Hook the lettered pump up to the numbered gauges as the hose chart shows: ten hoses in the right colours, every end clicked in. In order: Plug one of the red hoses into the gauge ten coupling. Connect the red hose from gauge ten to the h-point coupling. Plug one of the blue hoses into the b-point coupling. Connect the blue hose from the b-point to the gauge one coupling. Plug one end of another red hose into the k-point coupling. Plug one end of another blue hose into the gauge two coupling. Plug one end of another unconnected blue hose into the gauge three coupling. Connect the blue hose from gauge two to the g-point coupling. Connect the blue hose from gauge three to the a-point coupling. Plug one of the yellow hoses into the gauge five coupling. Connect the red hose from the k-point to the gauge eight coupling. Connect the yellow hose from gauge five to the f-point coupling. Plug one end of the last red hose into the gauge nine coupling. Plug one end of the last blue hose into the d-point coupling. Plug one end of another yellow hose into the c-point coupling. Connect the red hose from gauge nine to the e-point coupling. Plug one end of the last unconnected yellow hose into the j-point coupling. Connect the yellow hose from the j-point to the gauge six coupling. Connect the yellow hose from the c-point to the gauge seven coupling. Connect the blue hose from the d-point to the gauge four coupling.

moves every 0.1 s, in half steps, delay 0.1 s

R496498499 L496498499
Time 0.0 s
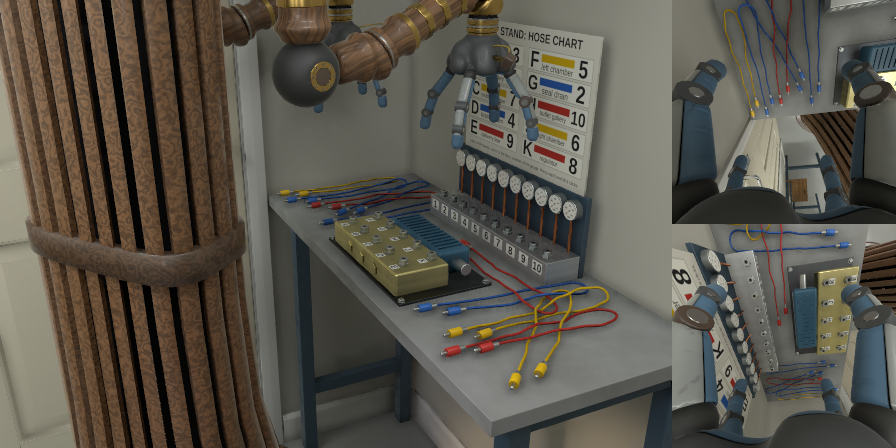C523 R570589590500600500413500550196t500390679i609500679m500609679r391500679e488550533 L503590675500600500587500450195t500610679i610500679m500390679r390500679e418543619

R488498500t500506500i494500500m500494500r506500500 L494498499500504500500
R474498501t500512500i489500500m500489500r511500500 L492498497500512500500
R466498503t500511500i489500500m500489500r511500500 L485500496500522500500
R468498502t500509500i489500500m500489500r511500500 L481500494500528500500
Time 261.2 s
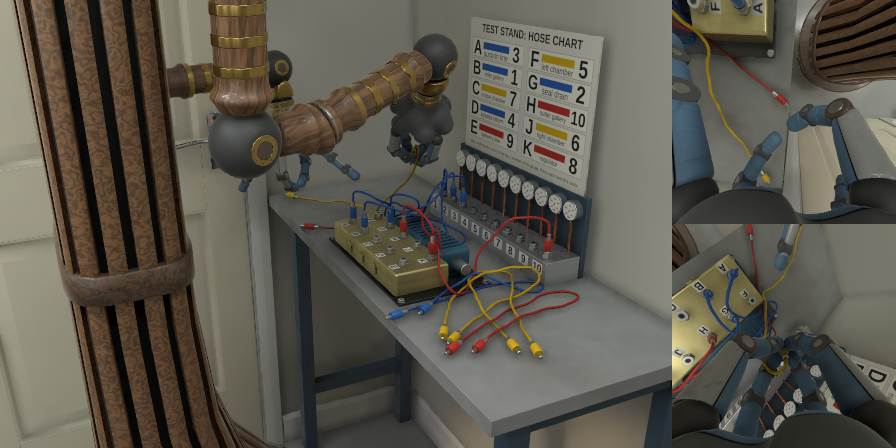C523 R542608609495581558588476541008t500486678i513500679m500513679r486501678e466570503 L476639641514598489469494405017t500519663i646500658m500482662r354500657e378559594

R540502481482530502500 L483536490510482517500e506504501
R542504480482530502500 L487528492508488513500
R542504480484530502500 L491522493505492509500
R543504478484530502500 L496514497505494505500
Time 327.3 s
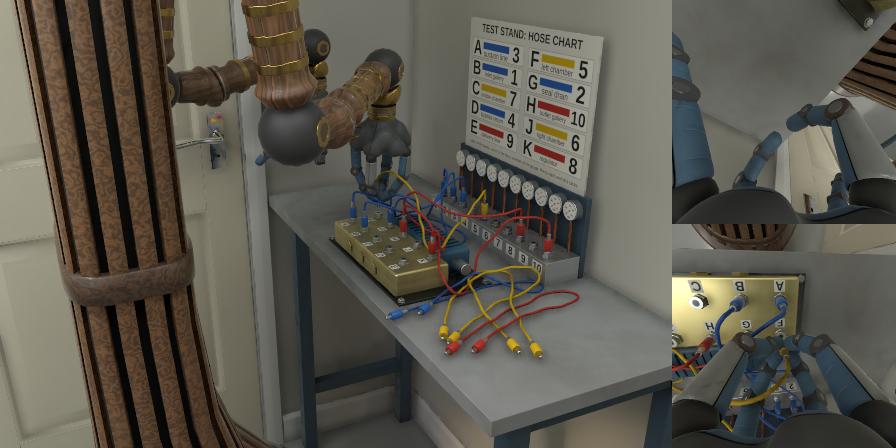C523 R522633618496599513538490592008t500486678i514500679m500514679r486500678e484569513 L487630671500600500521500402017t500518663i646500657m500482663r357500660e407569605

R501514494t501528480
R499510496i458500466m500458466
R498510498
R500508498
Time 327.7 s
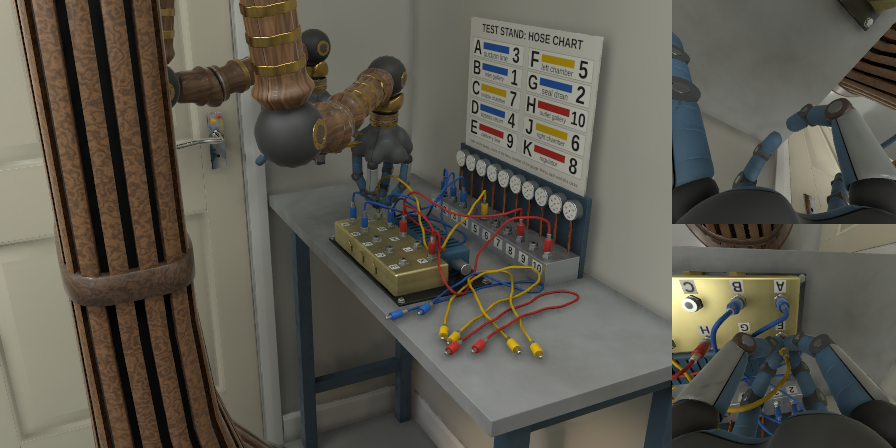C523 R522636618495599515538488592008t500486678i514500679m500514679r486500678e482569512 L487630671500600500521500402017t500518663i646500657m500482663r357500660e407569605

R500506498
hold
hold
hold
R500506498
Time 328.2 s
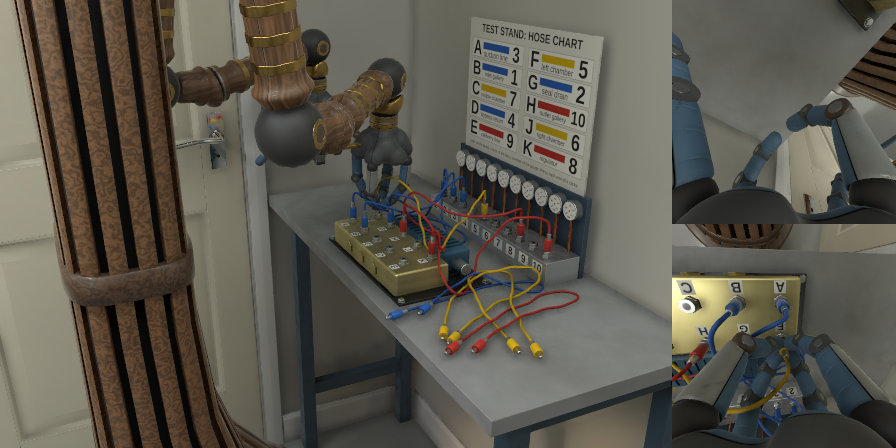C523 R522637618495599515538488592008t500486678i514499679m500514679r486500678e482569512 L487630671500600500521500402017t500518663i646500657m500482663r357500660e407569605

R500510498
R499512496
R499514496
R500516498
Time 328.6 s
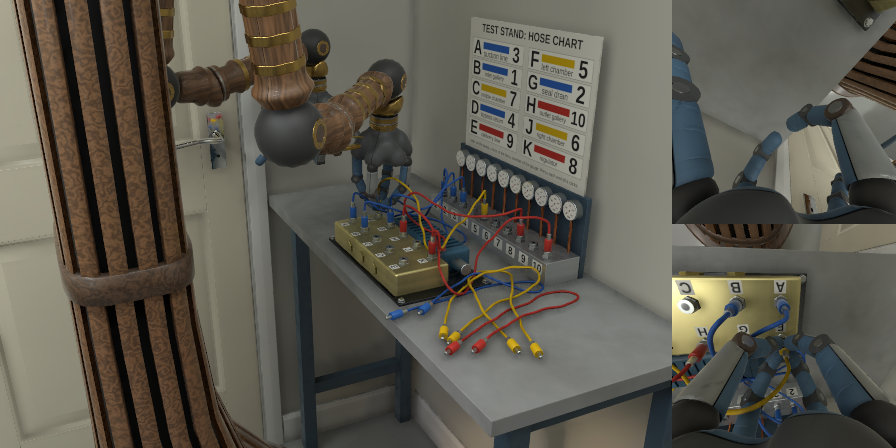C523 R522637618495599515538488592008t500486678i514500679m500514679r486500678e482569512 L487630671500600500521500402017t500518663i646500657m500482663r357500660e407569605

R500514498
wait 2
R500506498
R500502498
R500498498
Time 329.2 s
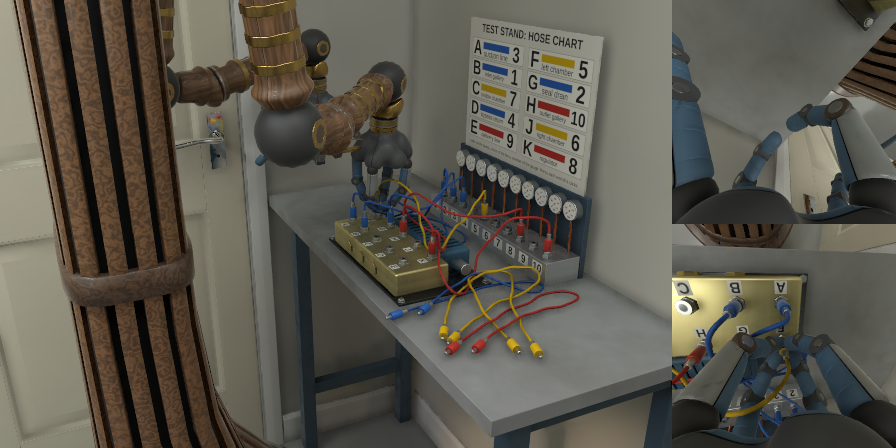C523 R522638618495599515538488592008t500486678i514500679m500514679r486500678e482569512 L487630671500600500521500402017t500518663i646500657m500482663r357500660e407569605

R499496496
R499494496
hold
hold
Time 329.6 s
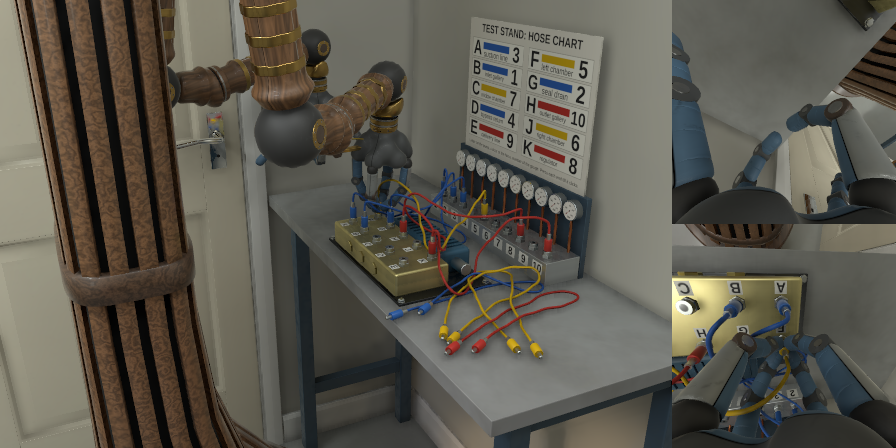C523 R522638618495599515538488592008t500486678i514499679m500514679r486500678e482569512 L487630671500600500521500402017t500518663i646500657m500482663r357500660e407569605

R500496498t500525482i463501470m500463470r534500472
Rt500507492i484501486m500484486r514500487
R500498498t500485500i512501498m500512498r488500498
Rt500484500i522501501m501522501r479500501
R499484496t500477503i525501502m501525503r476500503
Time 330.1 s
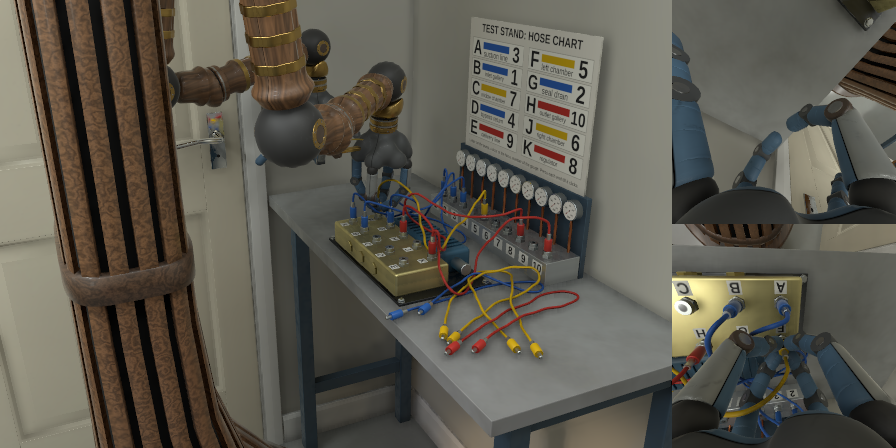C523 R523639618495599515538488592011t500483676i515499677m499514676r484500676e482569512 L487630671500600500521500402017t500518663i646500657m500482663r357500660e407569605

R497472494t500482502i517500502m501517503r484500503
R499460494t500486501i506500501m500506501r494500501
R501448492r500500501
R502434488500502500500t500499500i498500500m500499500r501500500
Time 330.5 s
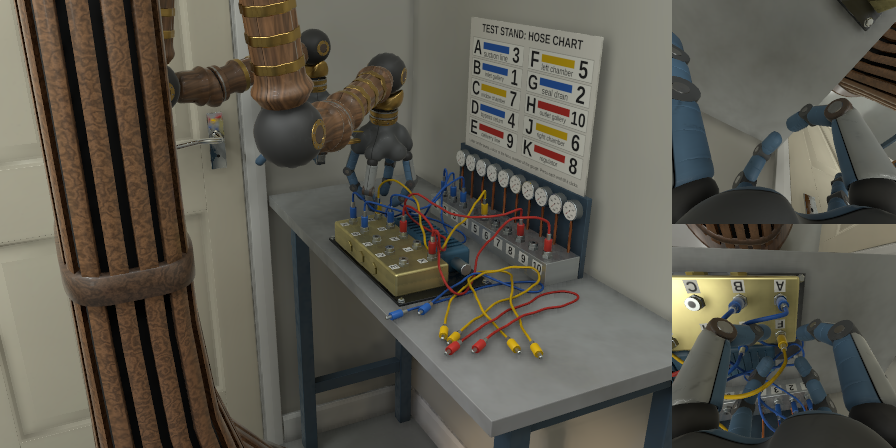C523 R523633617495599515538488592058t500459679i537500678m500537679r463500679e482569512 L487630671500600500521500402017t500518663i646500657m500482663r357500660e407569605

R506424481500504500500t500506500
R508428467500514498500t500507500i499500500
R510442454497524494500t500506500
R511462450497530492500
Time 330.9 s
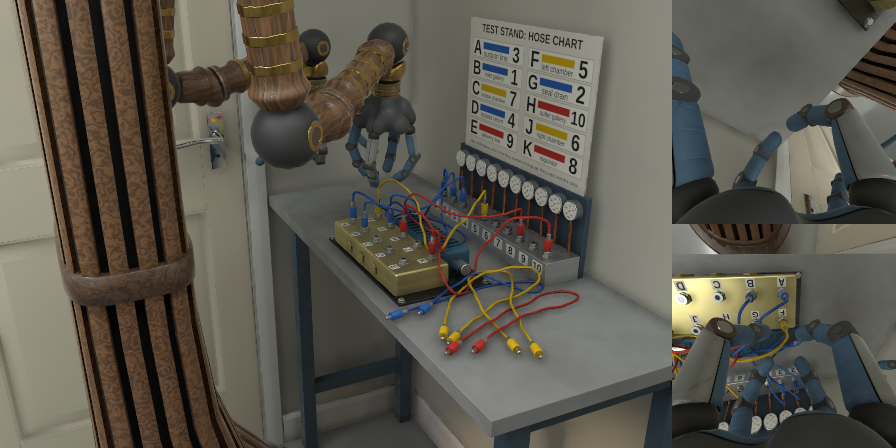C523 R524617613497599516543487589055t500462679i536500679m500536679r464500679e480570510 L487630671500600500521500402017t500518663i646500657m500482663r357500660e407569605

R513476450499532492500
R513486450497532492500
R514488452497532492500
R514488454497532490500e460500487
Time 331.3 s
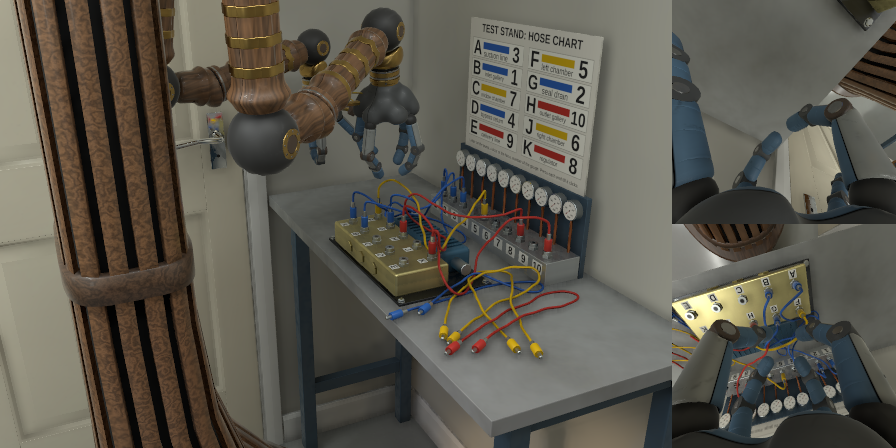C523 R527611602506599514562485577052t500464679i536500679m500536679r464500679e472570506 L487630671500600500521500402017t500518663i646500657m500482663r357500660e407569605

R512488454497532490500e460498489
R510488456499528492500e468498488
R507490463499524492500
R506492473497518494500
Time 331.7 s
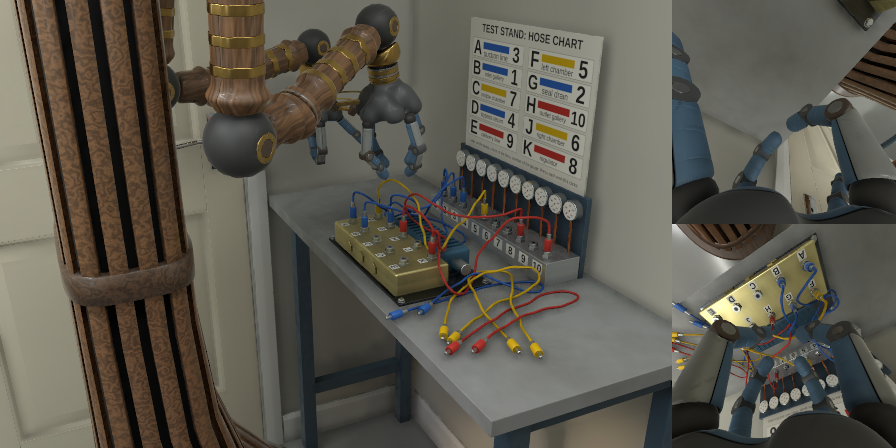C523 R530608592515598511577481561052t500464679i536500679m500536679r464500679e463570503 L487630671500600500521500402017t500518663i646500657m500482663r357500660e407569605

R504494481497512496500
R503498490
R499500494500502498500
hold
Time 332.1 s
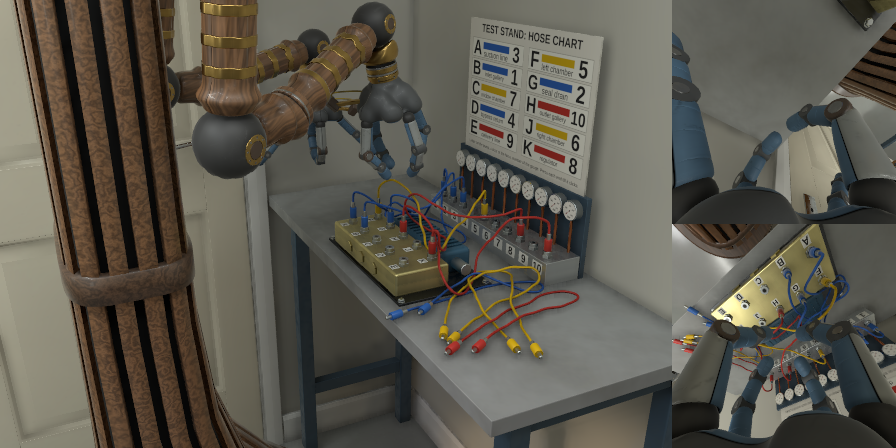C523 R532607588519598508582480553052t500464679i536500679m500536679r464500679e460570502 L487630671500600500521500402017t500518663i646500657m500482663r357500660e407569605

R498498498
Lt500501500m500499501
Lt500512508i495500504m500488508r501500501
Lt500536518i484500512m500460519r513500509
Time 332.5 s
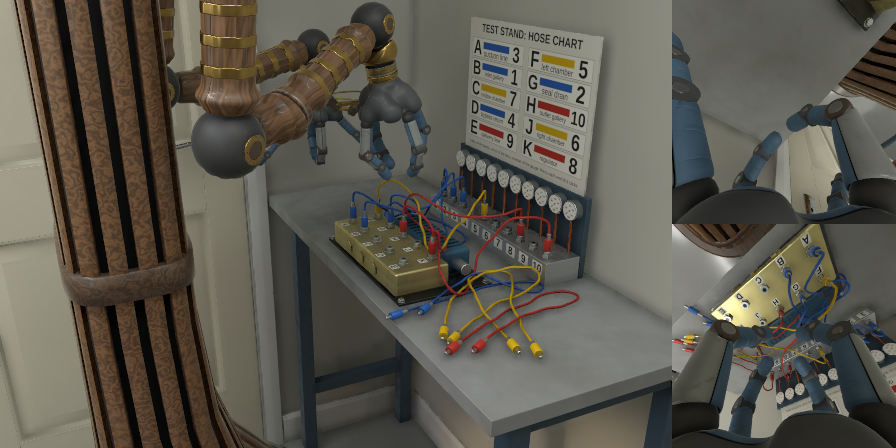C523 R532607588520598508582479553052t500464679i536500679m500536679r464500679e460570502 L487630671500600500521500402018t500519663i646500658m500481663r357500660e407569605

Lt500563520i472500518m500433519r525500516
Lt500571509i470500516m500429509r530500516
Lt500555499i478500511m500443498
Lt500531495r512500505
